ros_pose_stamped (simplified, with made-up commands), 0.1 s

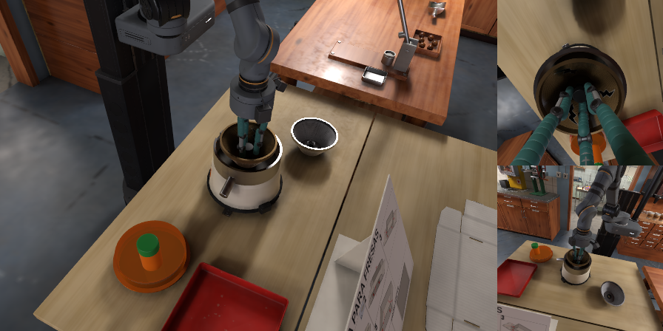R 490 -285 153, 1 0 -100, 95 31 1, 28. Camera 738 -919 835, -24 63 -74, 90 42 7
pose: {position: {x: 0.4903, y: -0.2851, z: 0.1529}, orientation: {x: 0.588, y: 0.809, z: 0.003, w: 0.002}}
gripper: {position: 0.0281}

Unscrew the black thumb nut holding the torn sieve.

pose: {position: {x: 0.4907, y: -0.2841, z: 0.1557}, orientation: {x: 0.398, y: 0.917, z: 0.000, w: 0.007}}
gripper: {position: 0.0000}
